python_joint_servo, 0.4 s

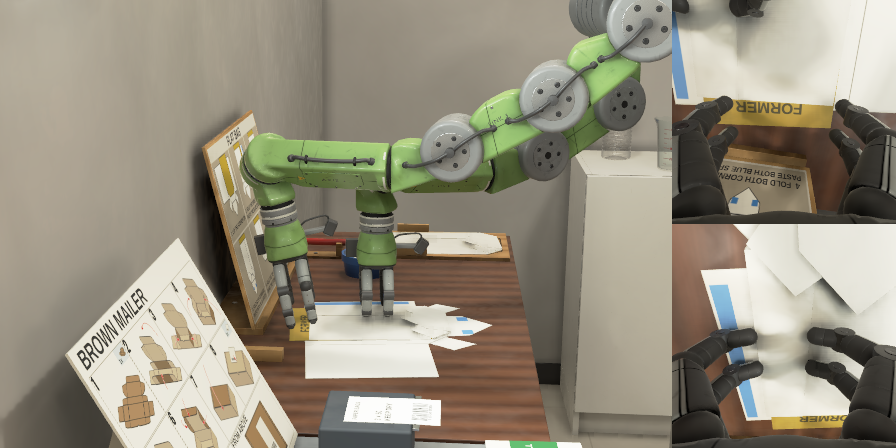R joints -27 -2 51 45 38 -114 -33, 485 9 -1, 0 1 -100, -12 99 1, 44, tips 18 -32 131, 18 29 130, -18 29 130, -18 -30 130. L joints -8 48 0 41 139 126 63, 605 107 38, -20 -3 -98, -15 99 0, 105, tips 18 60 147, 18 -60 147, -18 -60 147, -18 61 146. Torso joints 733. Base. Camera 359 1881 617, 10 -97 -24, -99 -10 0
right.servo_j([-0.468, -0.036, 0.887, 0.785, 0.667, -1.992, -0.568])
right.gripper.move(0.044)
right.move_thumb(0.018, -0.032, 0.131)
right.move_index(0.018, 0.029, 0.130)
right.move_middle(-0.018, 0.029, 0.130)
right.move_ring(-0.018, -0.030, 0.130)
left.servo_j([-0.144, 0.842, 0.004, 0.723, 2.421, 2.205, 1.097])
left.gripper.move(0.105)
left.move_thumb(0.018, 0.060, 0.147)
left.move_index(0.018, -0.060, 0.147)
left.move_middle(-0.018, -0.060, 0.147)
left.move_ring(-0.018, 0.061, 0.146)
torso.move(0.733)
base.move(0.000, 0.000, 0.000)

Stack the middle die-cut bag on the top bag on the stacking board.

right.servo_j([-0.494, -0.029, 0.895, 0.772, 0.640, -2.020, -0.530])
right.gripper.move(0.028)
right.move_thumb(0.018, -0.028, 0.130)
right.move_index(0.018, 0.023, 0.129)
right.move_middle(-0.018, 0.024, 0.129)
right.move_ring(-0.018, -0.025, 0.129)
left.servo_j([-0.135, 0.848, 0.001, 0.714, 2.422, 2.198, 1.083])
left.move_index(0.018, -0.061, 0.147)
left.move_ring(-0.018, 0.060, 0.147)
